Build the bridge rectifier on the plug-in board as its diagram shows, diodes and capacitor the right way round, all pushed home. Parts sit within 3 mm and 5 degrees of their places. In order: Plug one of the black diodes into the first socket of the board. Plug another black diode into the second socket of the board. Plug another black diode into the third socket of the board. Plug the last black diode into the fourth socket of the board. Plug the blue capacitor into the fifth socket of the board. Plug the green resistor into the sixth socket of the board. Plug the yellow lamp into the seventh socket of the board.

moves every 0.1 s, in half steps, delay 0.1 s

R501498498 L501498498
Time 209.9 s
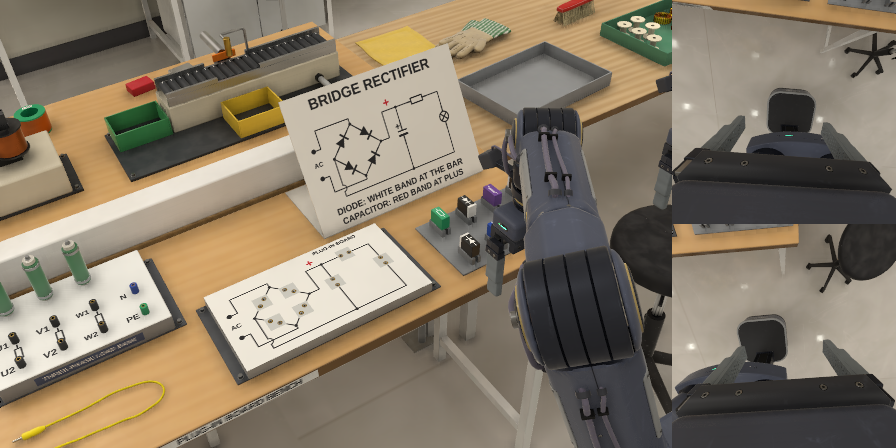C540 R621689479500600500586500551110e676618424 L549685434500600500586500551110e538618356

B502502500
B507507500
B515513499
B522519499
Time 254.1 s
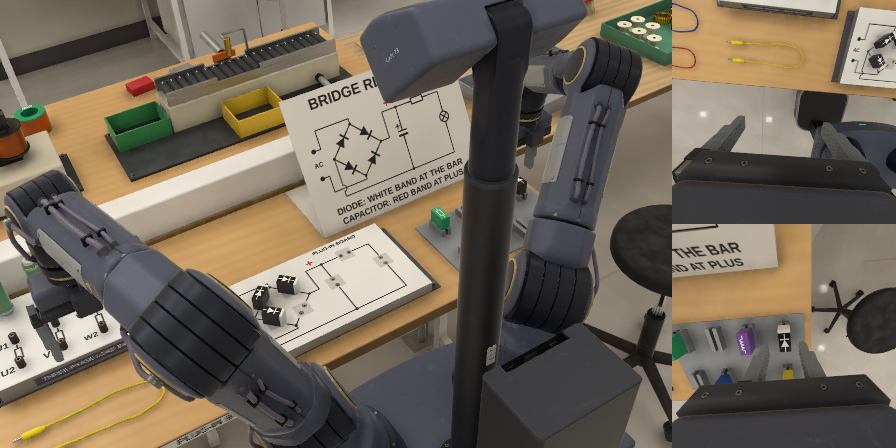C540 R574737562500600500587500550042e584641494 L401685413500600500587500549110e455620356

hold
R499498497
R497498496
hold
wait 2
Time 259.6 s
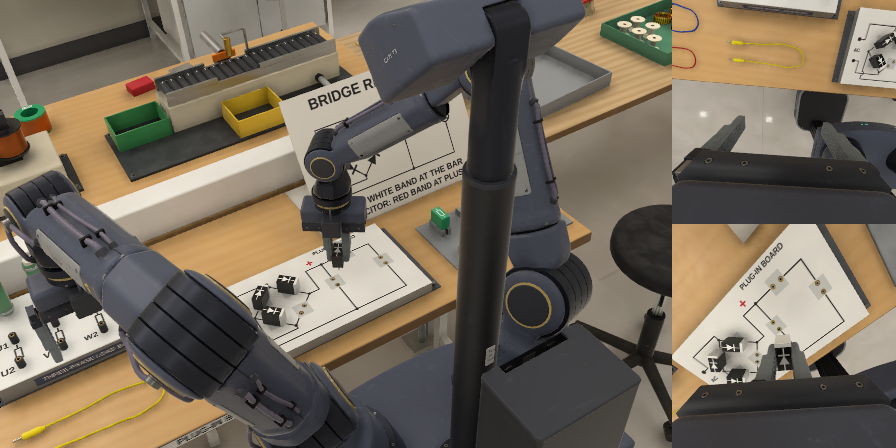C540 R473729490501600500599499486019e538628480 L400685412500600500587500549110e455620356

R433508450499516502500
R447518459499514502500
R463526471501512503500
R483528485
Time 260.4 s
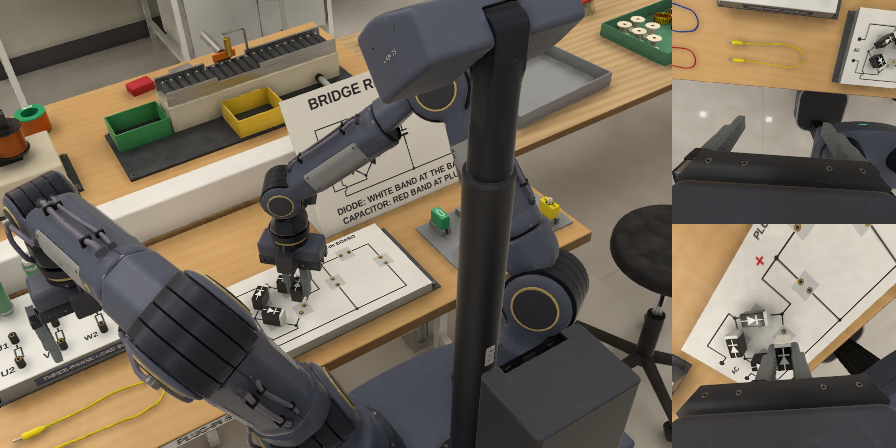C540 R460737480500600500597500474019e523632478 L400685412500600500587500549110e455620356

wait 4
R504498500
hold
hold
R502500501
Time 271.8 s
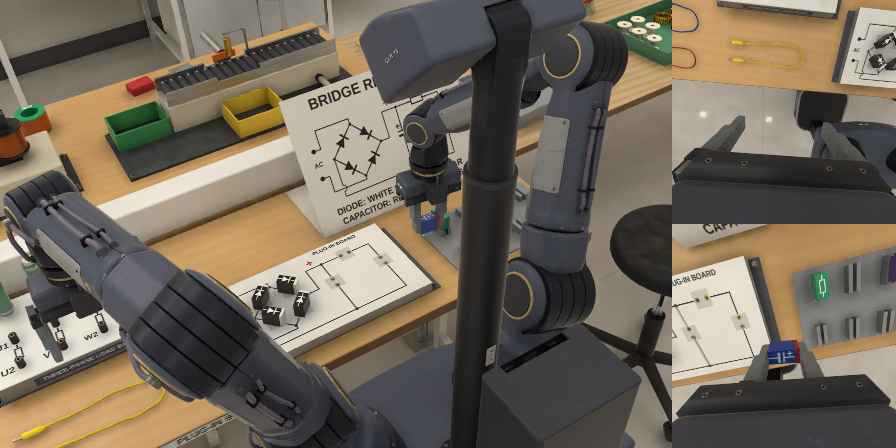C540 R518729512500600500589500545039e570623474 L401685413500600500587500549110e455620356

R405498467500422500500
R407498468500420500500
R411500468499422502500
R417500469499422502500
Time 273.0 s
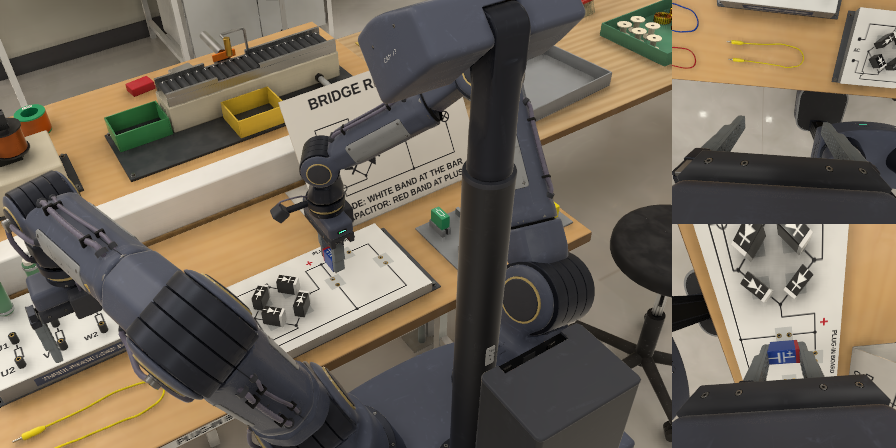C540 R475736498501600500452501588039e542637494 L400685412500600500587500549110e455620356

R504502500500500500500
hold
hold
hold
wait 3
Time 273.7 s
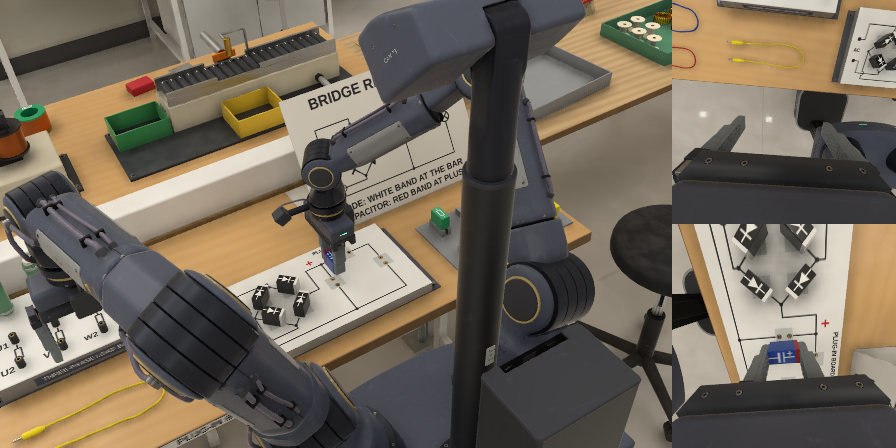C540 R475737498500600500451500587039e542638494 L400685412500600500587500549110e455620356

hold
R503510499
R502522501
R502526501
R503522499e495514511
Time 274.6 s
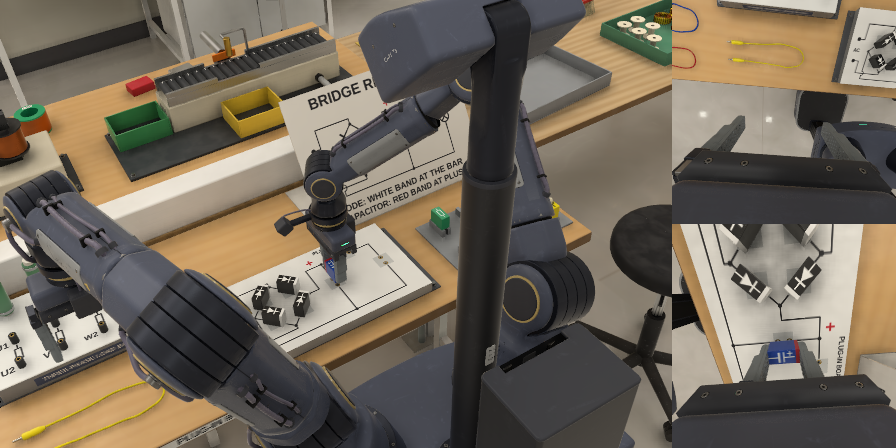C540 R475744498500600500451500587039e540641497 L400685412500600500587500549110e455620356

R503508499
hold
hold
R503512499
R503522499
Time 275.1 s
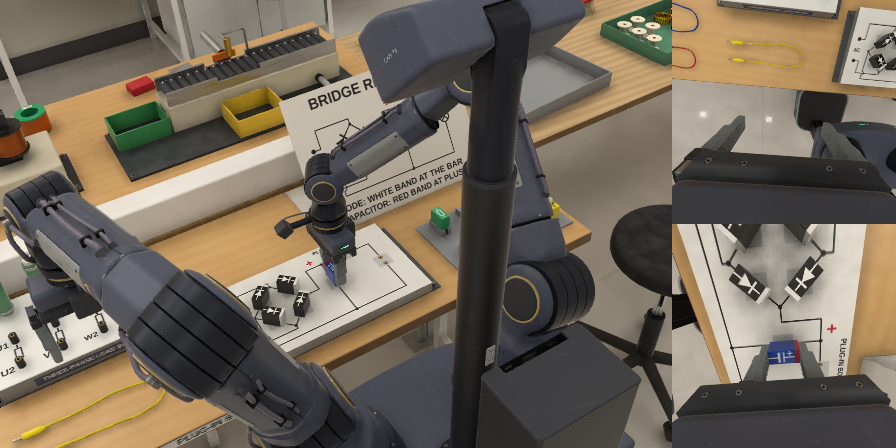C540 R475745498500600500451500587039e539642497 L400685412500600500587500549110e455620356

R503524499
R503524499
hold
R503516499
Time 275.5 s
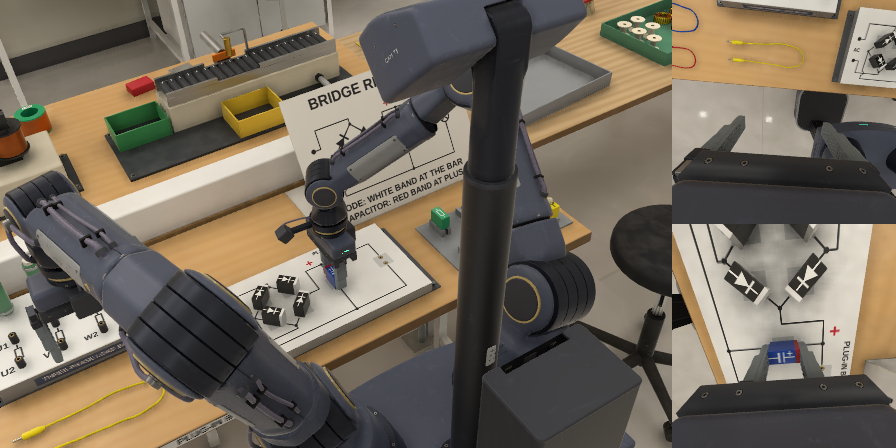C540 R475747498500600500451500587039e538642498 L401685412500600500587500549110e455620357

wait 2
R503504499
R503496499
R503492499
hold
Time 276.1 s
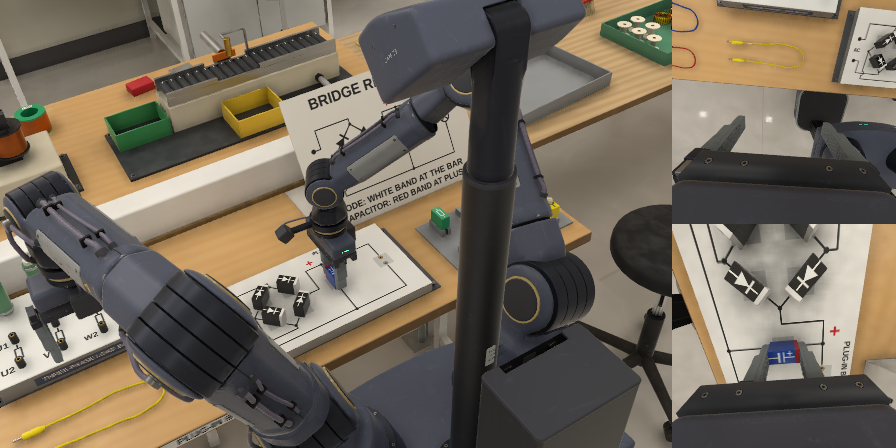C540 R475747498500600500451500587039e539642497 L400685413500600500587500549110e455620357

hold
hold
R503492499500500500523
hold
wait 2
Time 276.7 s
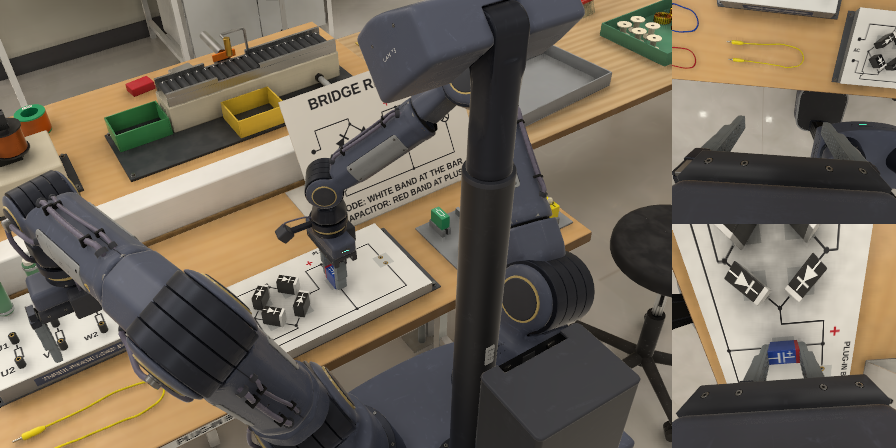C540 R475746498500600500451500587052e539642497 L400685412500600500587500549110e455620356

hold
hold
R503498499
R503486499
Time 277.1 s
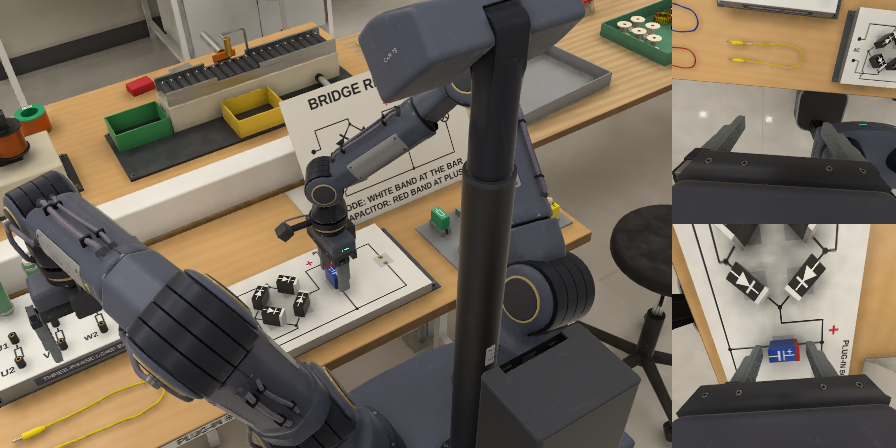C540 R475746498500600500451500587062e539642497 L400685412500600500587500549110e455620356

R503470499
R505452503
R515440510
R542448527
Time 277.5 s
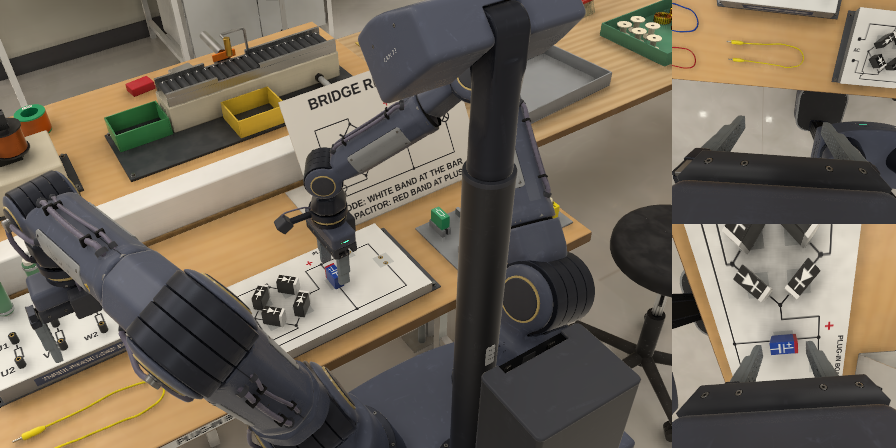C540 R476738498500600500451500587062e544638495 L400685412500600500587500549110e455620356

R567462546
R588480562
R597494569
R599500570
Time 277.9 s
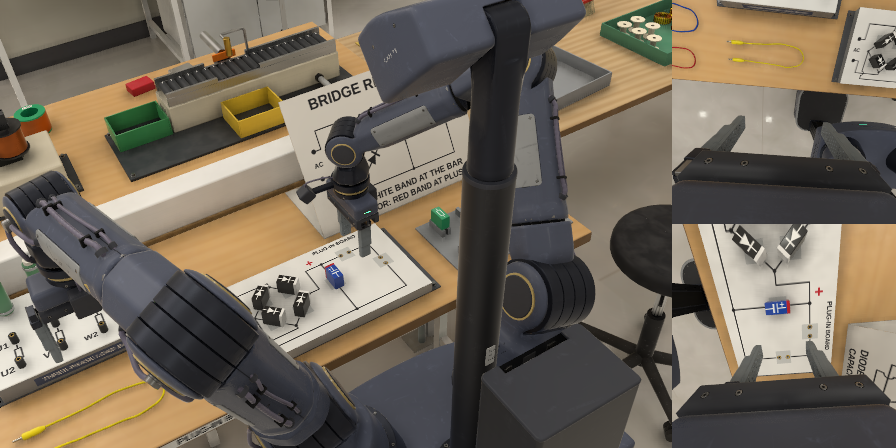C540 R491732510500600500451500587062e559634492 L400685412500600500587500549110e455620356

R599498570
R594498568e557502492
R591500564e550504493
R581502557e538504494
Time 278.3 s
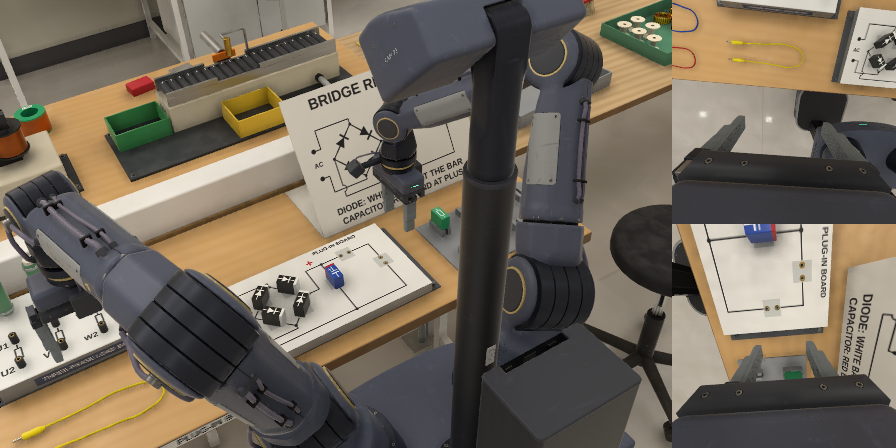C540 R510732523500600499451500587062e570634490 L400685412500600500587500549110e455620356

R571502550e530506497
R557508539
R547514532
R529520518
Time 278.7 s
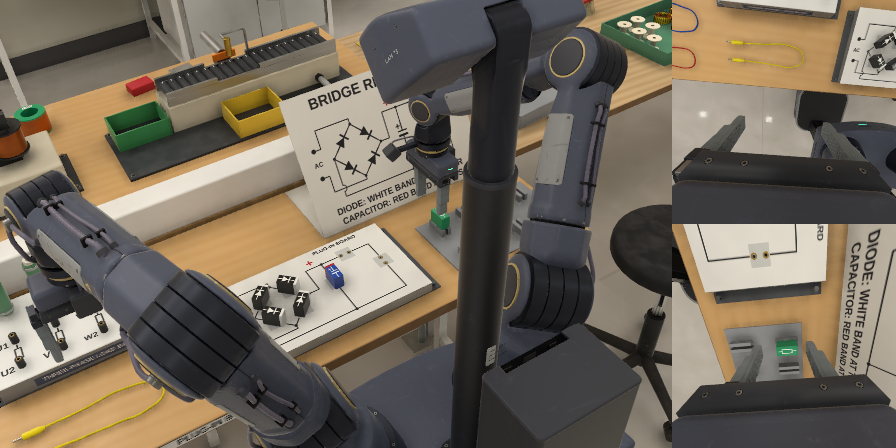C540 R527733535500600499451500587062e577635490 L401685413500600500587500549110e455620356

R514520509
R505512503
hold
hold
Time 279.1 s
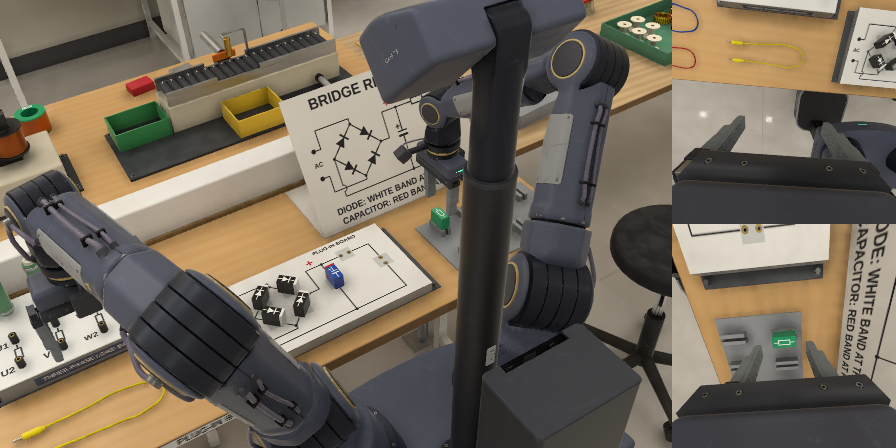C540 R530737538500600499451501587062e578637491 L401685413500600500587500549110e455620356

hold
hold
hold
R499498497
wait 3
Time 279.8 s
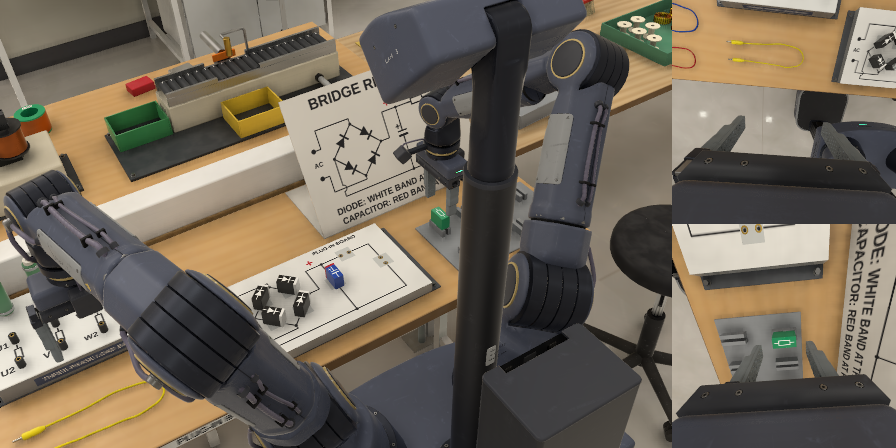C540 R530737537500600500451500587062e578637491 L401685413500600500587500549110e455620356

R501514498
R501532498
R501542498
R501542498
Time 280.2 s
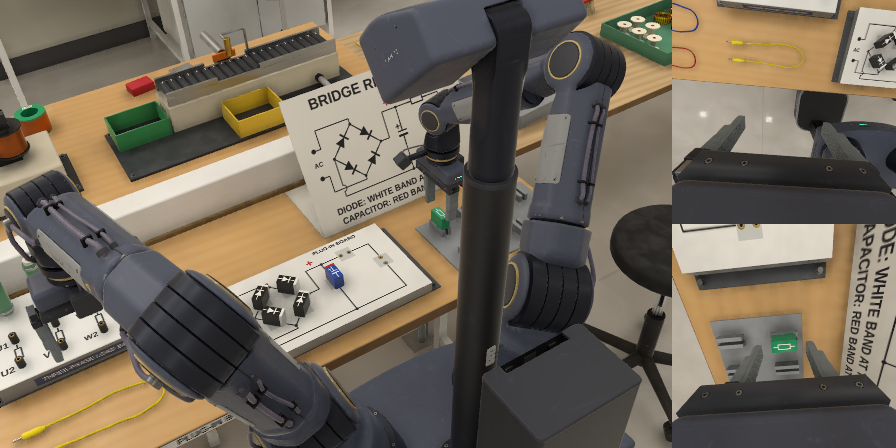C540 R530741537500600499451500587062e577638493 L401685413500600500587500549110e455620356

R501534498
R501522498
R501510498
hold
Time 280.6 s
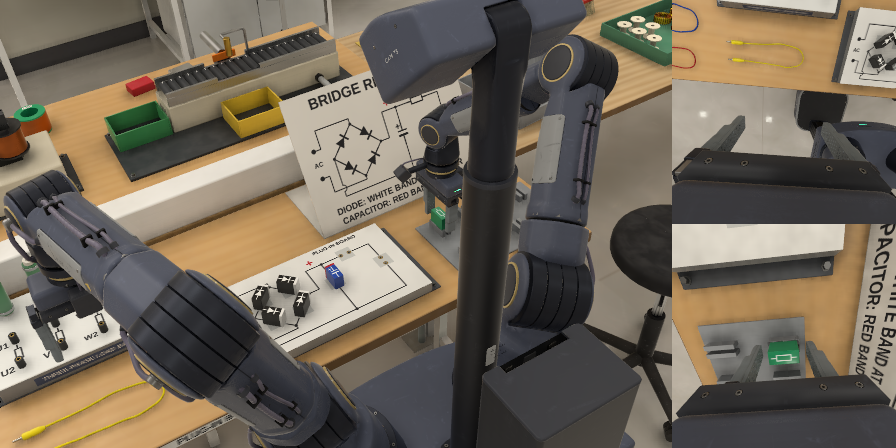C540 R530748537500600499451500587062e576641497 L401685413500600500587500549110e455620356

hold
R501498498500500500460
R501498498500500500460
R501498498500500500460
hold
R501498498502500501460
R501500498502500501460
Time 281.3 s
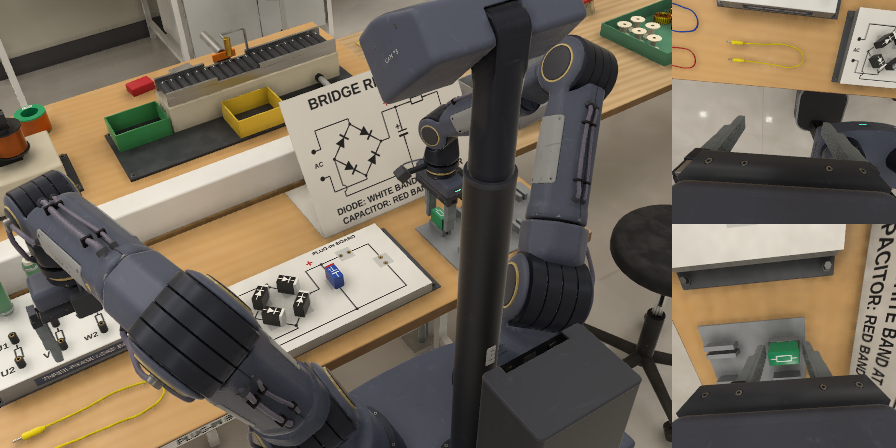C540 R530748537500600499451501587045e576641497 L401685413500600500587500549110e455620356

R503500499500500500490
R503500499500500500490
R501492498500500500490
R501480498
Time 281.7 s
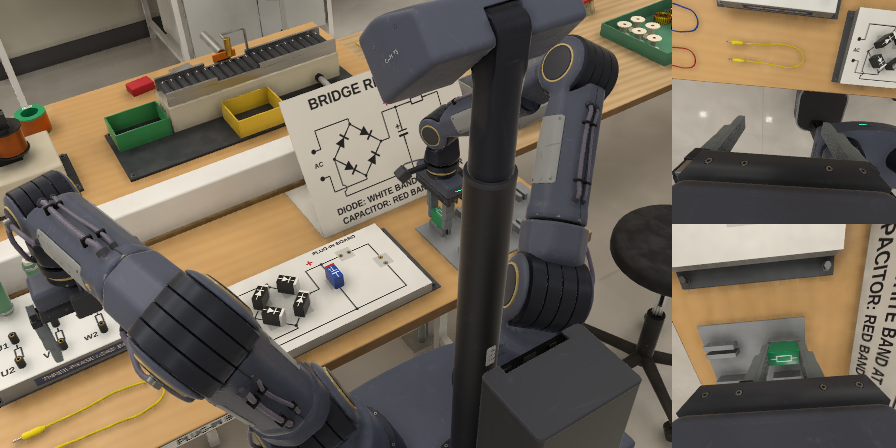C540 R530748537500600500451500587039e576641496 L401685413500600500587500549110e455620356

R500464500
R500450500
R501452498
hold
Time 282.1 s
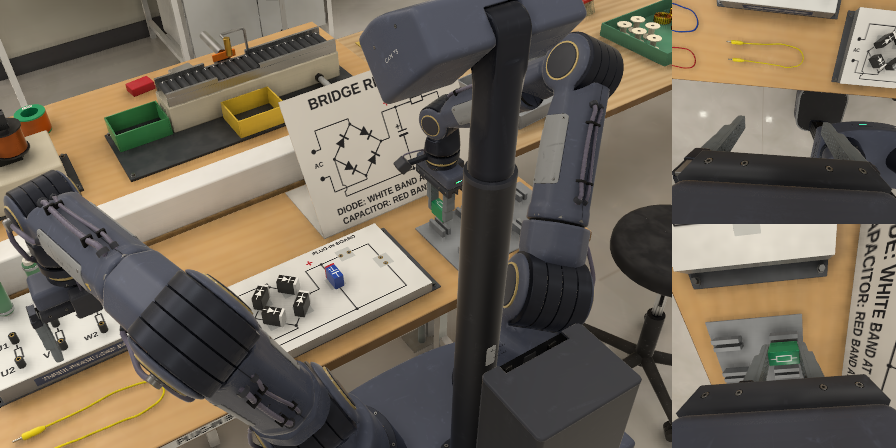C540 R530741538500600500451500587039e577638493 L401685413500600500587500549110e455620356

R501494498
hold
hold
R499486497500514500500
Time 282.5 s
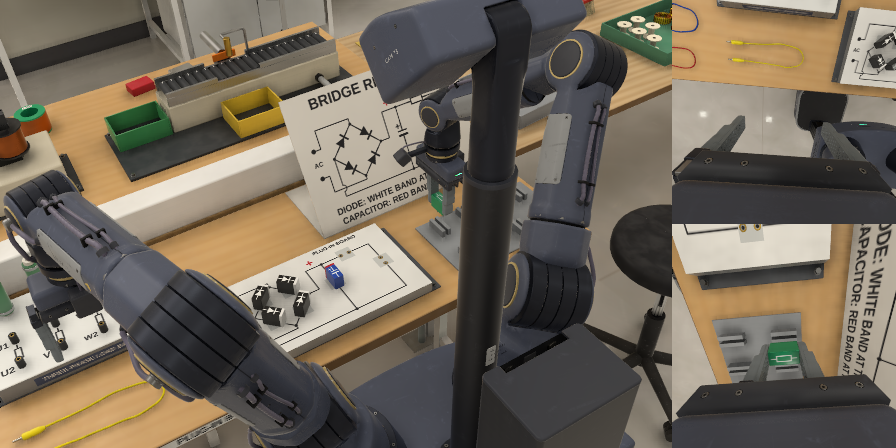C540 R530738538500600500450500587039e577637492 L401685413500600500587500549110e455620356

R495472496500530500500
R480462490500546500500
R460462483500556500500
R437472474501560498500
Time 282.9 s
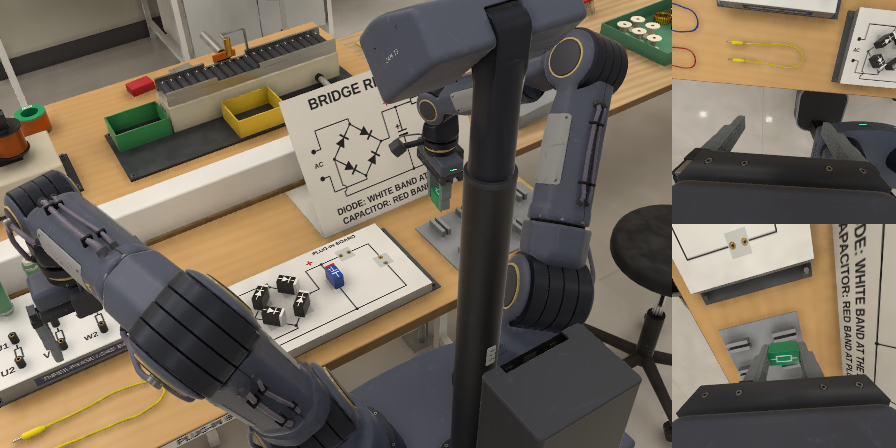C540 R528733537500600500470500595039e576634489 L401685413500600500587500549110e455620356

R419484465500562500500
R403494457500562500500
R396498454500562500500e439504515
R399498456500562500500
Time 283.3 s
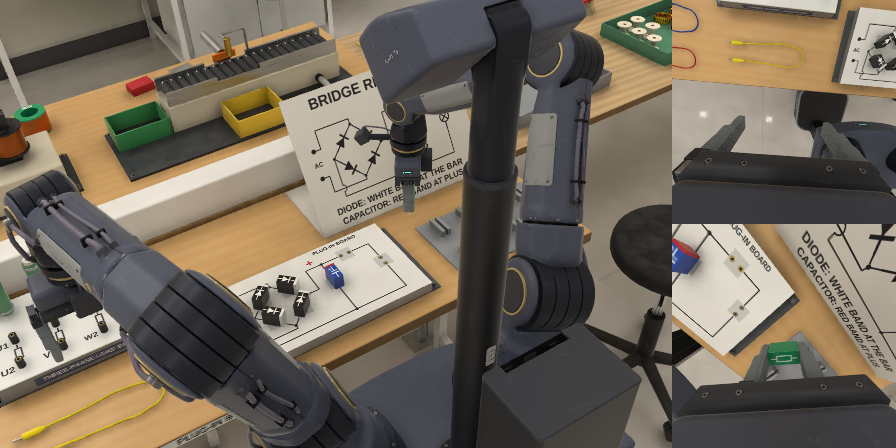C540 R507729529501600500522500598039e562633491 L401685413500600500587500549110e455620356

R406500459499562502500
R415504463499562502500
R428508470502560501500
R445518476502560501500
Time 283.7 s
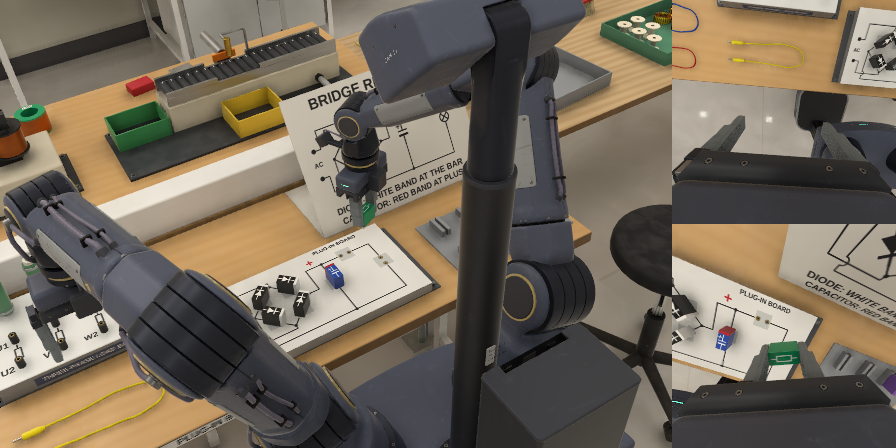C540 R489730521500600499559500580039e551634491 L400685412500600500587500549110e455620356

R462526482499554502500
R480526490499538502500
R495522497500520500500
R501512498
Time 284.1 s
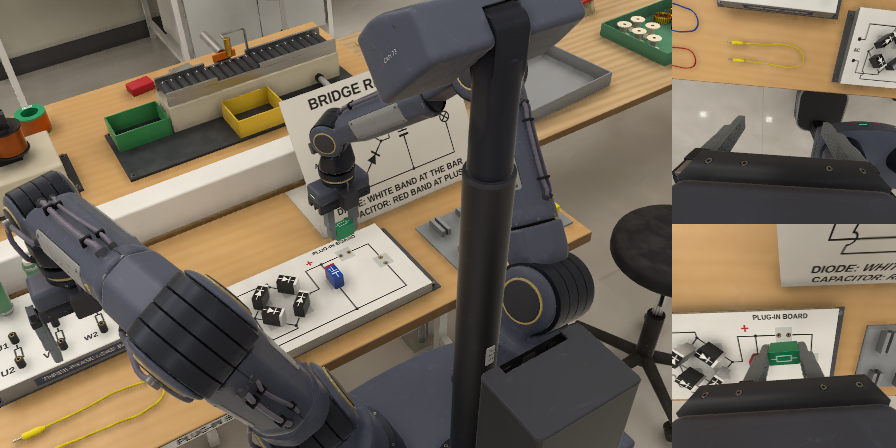C540 R479735517500600500586500551039e540636491 L400685412500600500587500549110e455620356

R503504499
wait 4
R503500499
R504500500
hold
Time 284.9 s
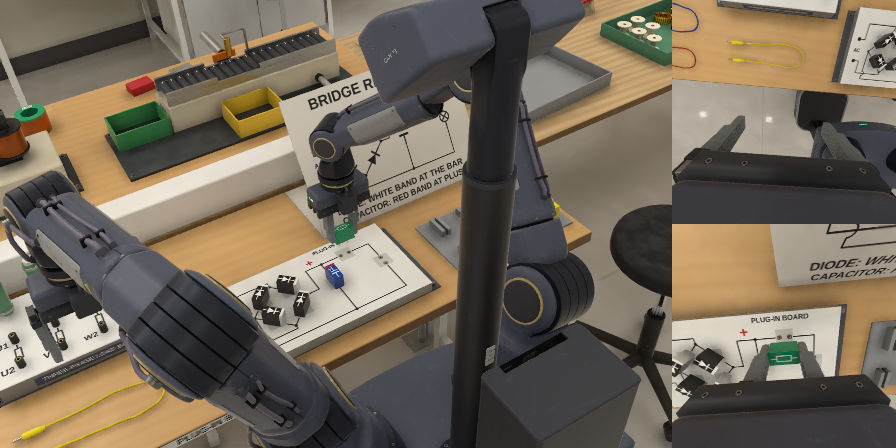C540 R480737517500600500587500550039e540636492 L400685412500600500587500549110e455620356

R503498499
hold
hold
R501510498
R501522498
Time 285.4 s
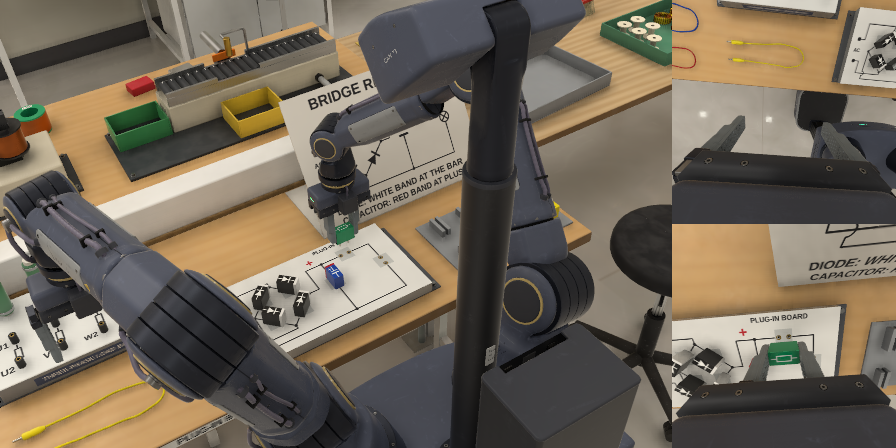C540 R480738517500600499587500550039e540636492 L400685412500600500587500549110e455620356

R501526498
R501520498502500501500
R503514499
R503510499
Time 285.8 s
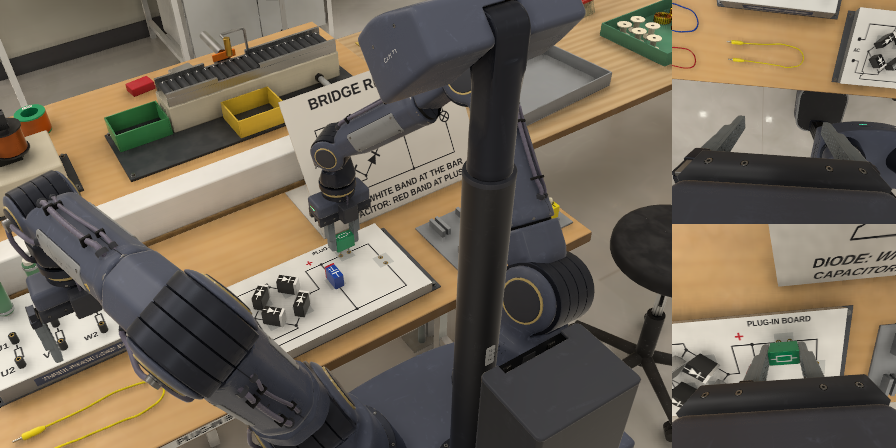C540 R480743517500600500587500550039e538638493 L400685412500600500587500549110e455620356

R503510499
R503512499
hold
hold
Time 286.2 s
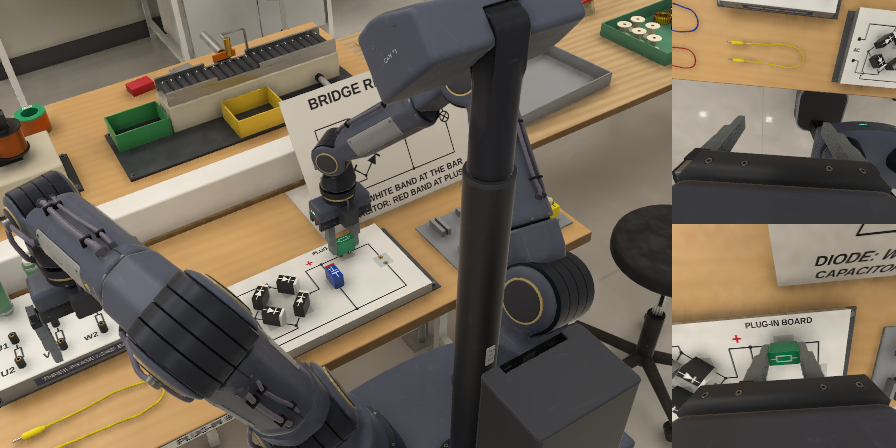C540 R480745517500600500587500550039e538639494 L400685412500600500587500549110e455620356

hold
R503512499
R503522499
R503524499
R503524499
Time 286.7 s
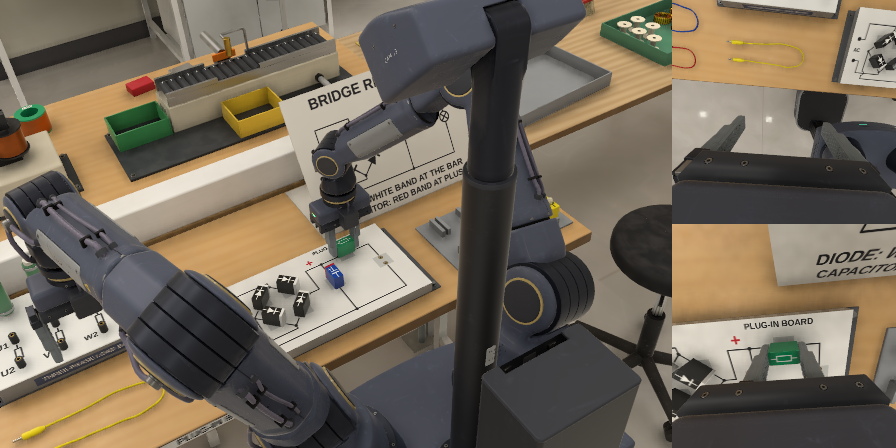C540 R480746517500600500587500550039e537640494 L400685412500600500587500549110e455620357

R503520499
hold
hold
R503504499
R503496499
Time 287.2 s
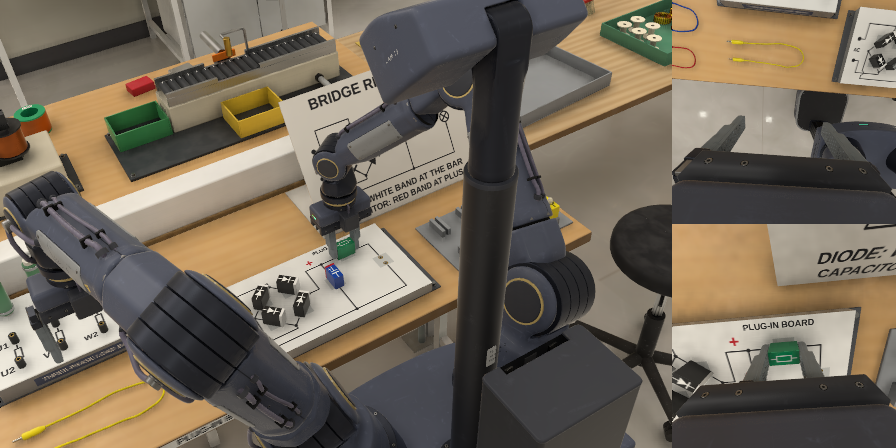C540 R480747517500600500587500549039e537640494 L401685412500600500587500549110e455620357

R503492499
hold
hold
R503492499500500500523
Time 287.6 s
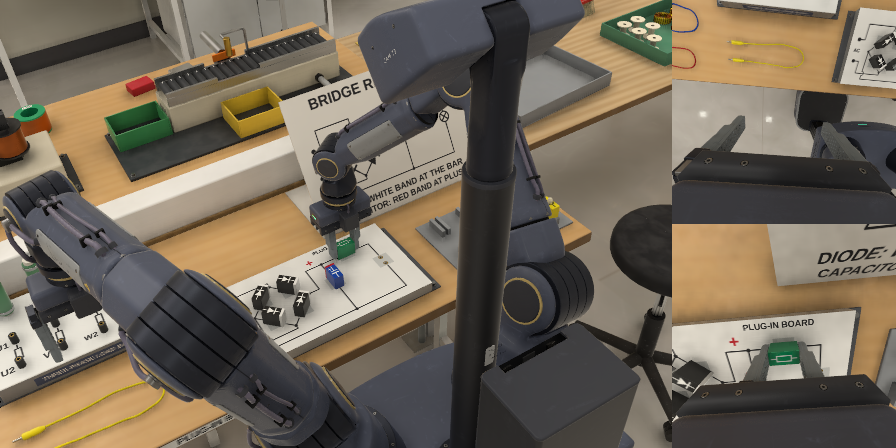C540 R480747517500600500587500550039e537640494 L400685413500600500587500549110e455620356

hold
hold
hold
hold
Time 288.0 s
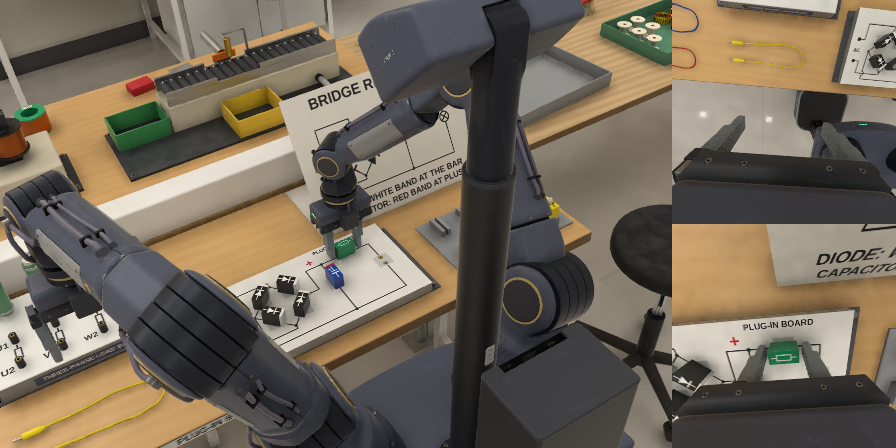C540 R480746517500600500587500549062e537639494 L400684412500600500587500549110e455620356

hold
R501492498
R503478499
R505460498
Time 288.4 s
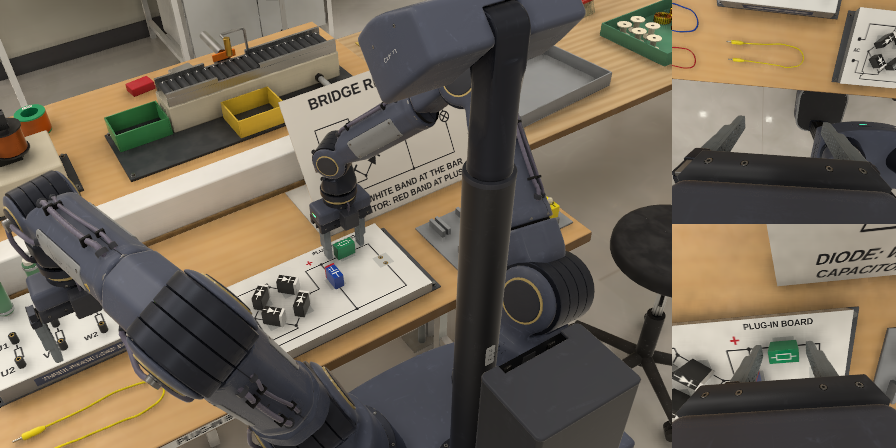C540 R480746517500600500587500549062e537639494 L400685413500600500587500549110e455620356

R511444501
R535444506
R566456514
R596472522500500500480e576476486
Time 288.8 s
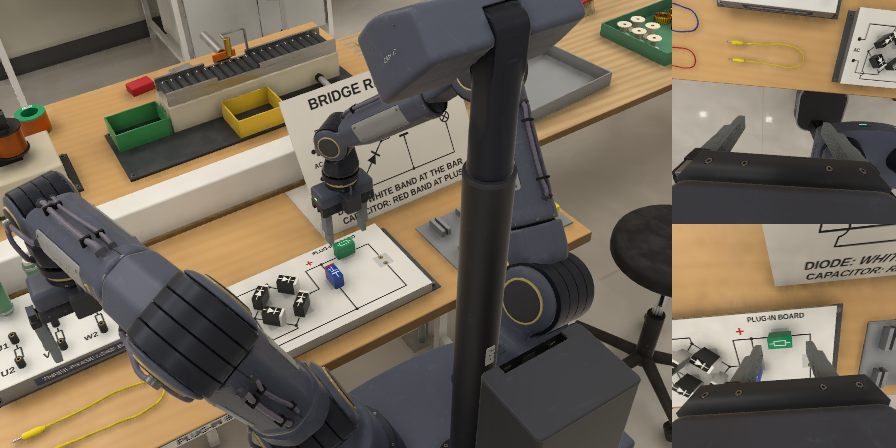C540 R485734518500600500587500550062e547632489 L400685412500600500587500549110e455620356

R613486524e580480486
R619496524
R618500526
R621500525
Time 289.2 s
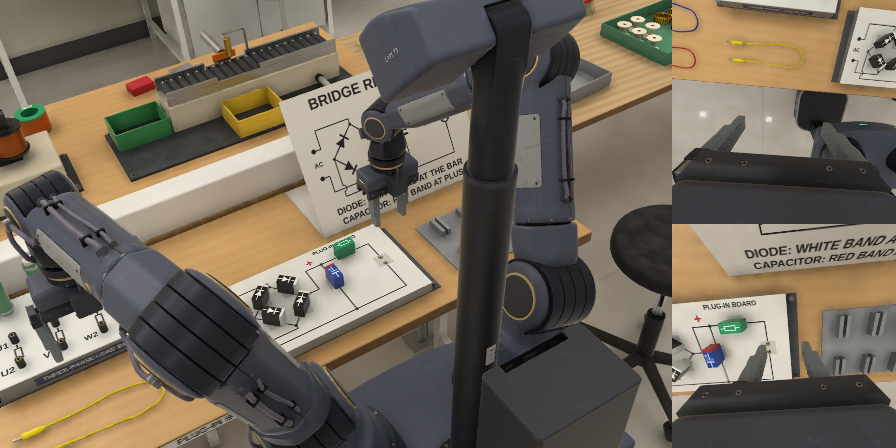C540 R506732523500600500587500550043e560629486 L401685413500600500587500549110e455620356

R621498525
R620498527
R621500525
R619500525
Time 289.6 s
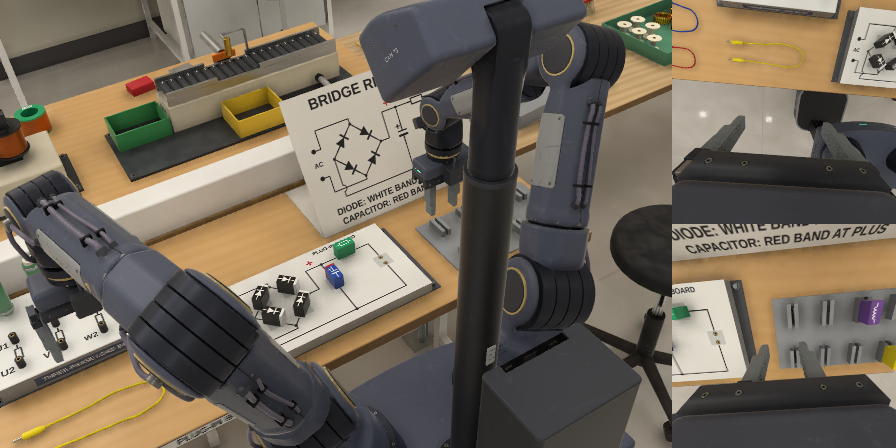C540 R533732529500600500587500550042e573627480 L401685412500600500587500549110e455620356

R618498526
R617498525
R613500524
R605500522
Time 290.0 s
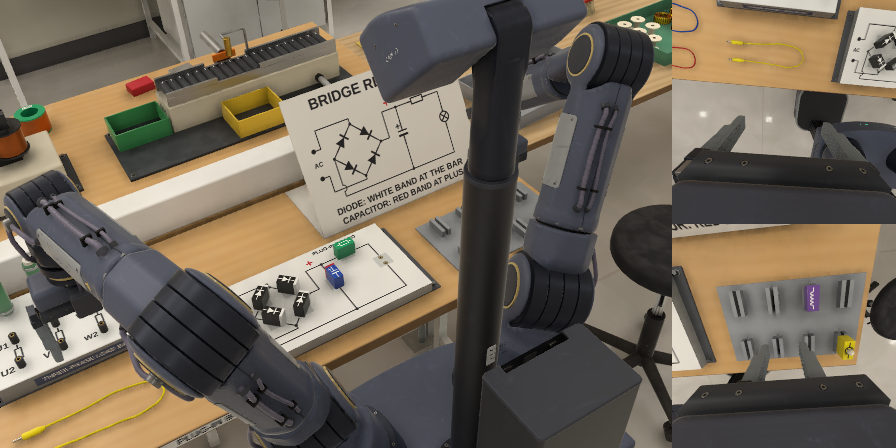C540 R559732535500600500587500550042e580626476 L401685413500600500587500549110e455620357

R592500520
R579506516
R561512512
R545516508
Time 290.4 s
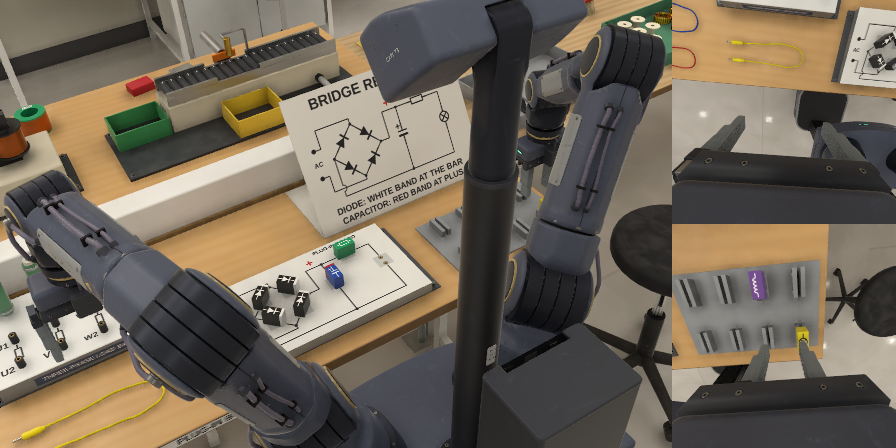C540 R581733540500600500587500550042e585629477 L401685413500600500587500549110e455620357

R525520503
R511516501
hold
R501500498
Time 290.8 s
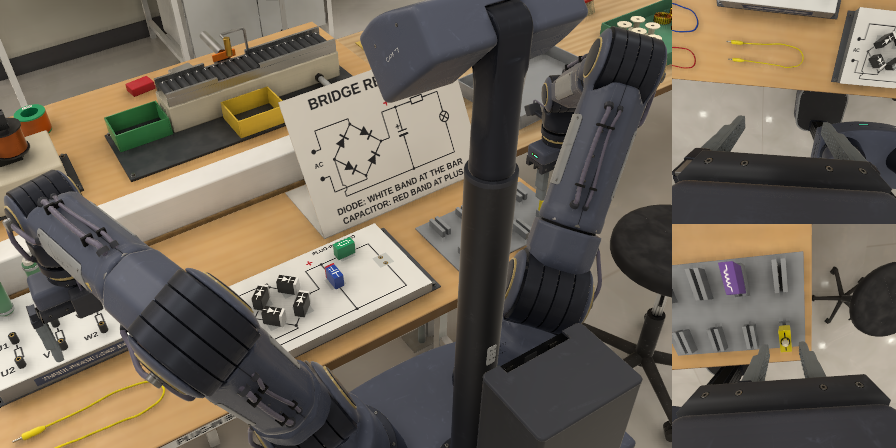C540 R586737541500600500587500550042e586630479 L401685413500600500587500549110e455620357

hold
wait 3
R496498498
hold
hold
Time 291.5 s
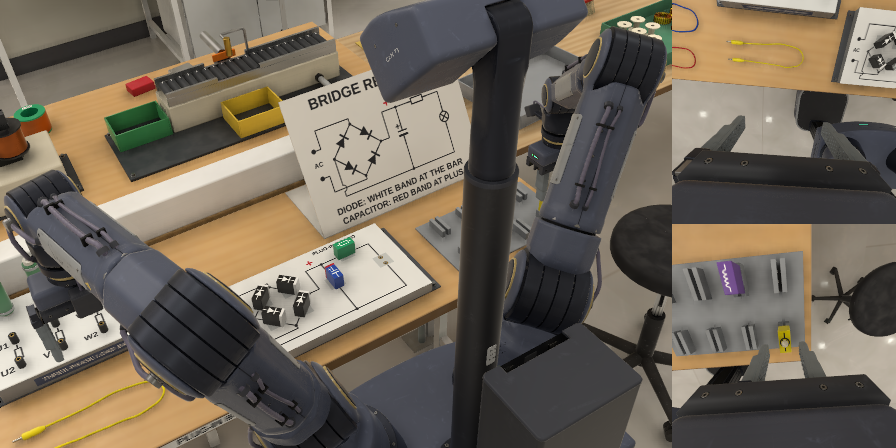C540 R586737541500600500587500550042e586630479 L401685413500600500587500549110e455620357

hold
R503516499
R503532499
R503542499
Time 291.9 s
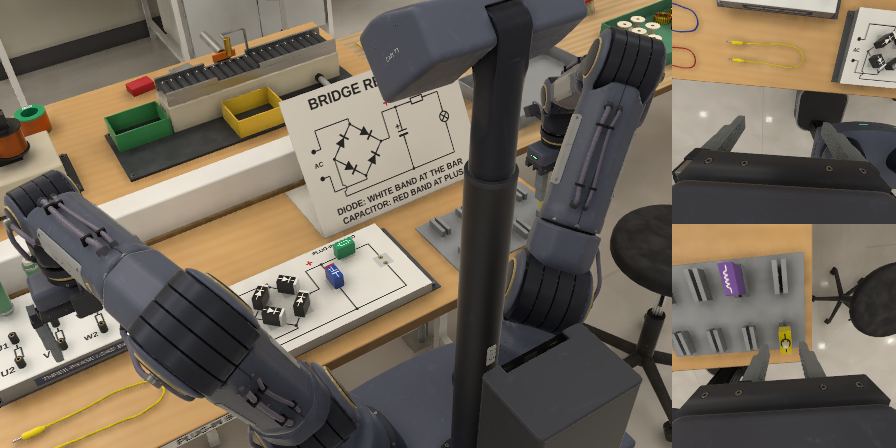C540 R586739541500600500587500550042e586631481 L401685413500600500587500549110e455620357

R501542498
R501532498
R501522498
R501510498
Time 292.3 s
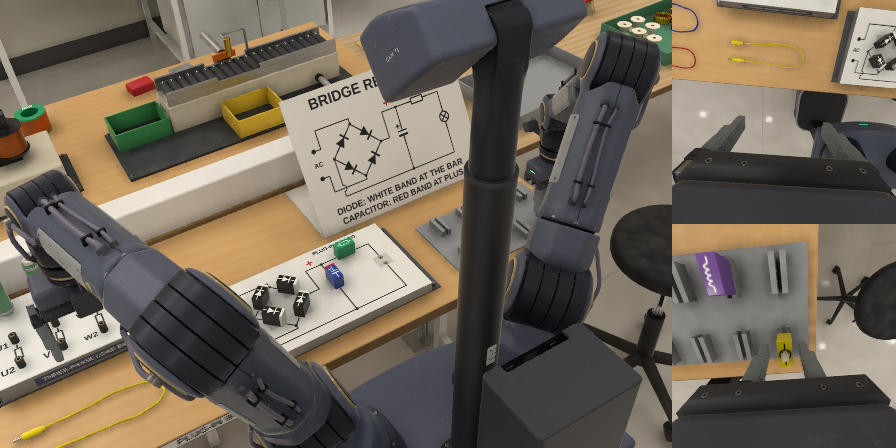C540 R586747541500600500587500550042e587634484 L401685413500600500587500549110e455620357

hold
hold
R501498498500500500460
R501498498500500500460
R501498498500500500460
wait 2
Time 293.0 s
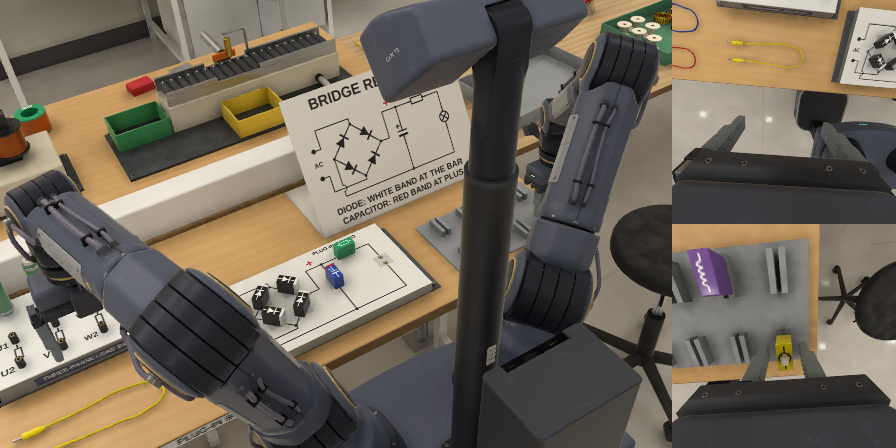C540 R586748541500600500587500550042e587635485 L401685413500600500587500549110e455620357

R501498498500500500472
hold
hold
R498496499
R498486499
